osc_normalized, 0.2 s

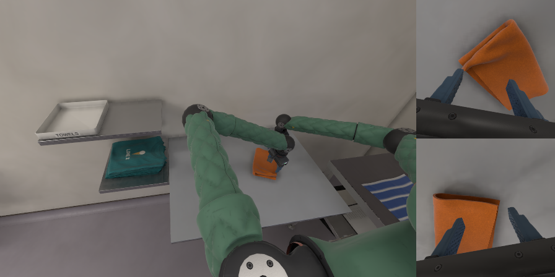R 877 -209 87, 2 -1 -100, -2 -100 1, 73. L 716 -137 97, 16 0 -99, 94 31 15, 73. Base. Camera 31 334 966, 73 -9 -67, -10 -99 2

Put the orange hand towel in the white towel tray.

[-0.001, 0.031, 0.004, 0.000, 0.003, -0.097, -0.37, 0.027, 0.012, 0.000, -0.030, 0.024, 0.206, -0.36, 0.000, 0.000, 0.000]
